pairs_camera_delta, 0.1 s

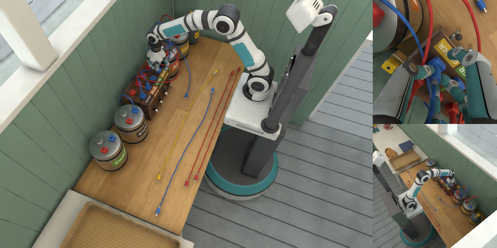R -174 -343 1583, -5 47 88, -48 77 -43, 10, tips 0 -15 145, 45 -15 151, 7 11 146, -6 9 146, -72 -23 154. Base. Camera 1395, 0 -51 -86

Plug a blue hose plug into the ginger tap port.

position x=+1 y=+10 z=+16 rotation rx=-0.1 ry=+0.1 rz=-0.1 grip=-3 thumb thumb_x=+0 thumb_y=+26 thumb_z=-18 index index_x=+0 index_y=+0 index_z=+0 middle middle_x=-13 middle_y=-21 middle_z=-16 ring ring_x=+14 ring_y=-19 ring_z=-17 little little_x=-2 little_y=-1 little_z=-1
